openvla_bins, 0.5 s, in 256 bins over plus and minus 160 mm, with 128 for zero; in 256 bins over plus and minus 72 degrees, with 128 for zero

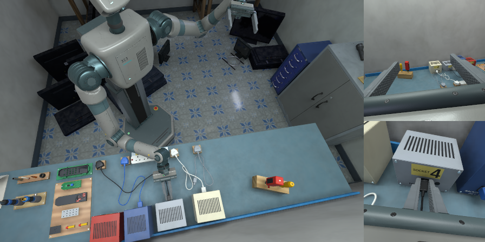R -76 443 998, 15 97 17, -98 17 -11, 19. L 317 -482 892, -3 93 -35, -99 -8 -12, 128. Base. Camera 1150, 3 -42 -91

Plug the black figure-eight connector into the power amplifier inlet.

129 135 124 128 128 128 0 128 128 128 128 128 128 255 128 128 128
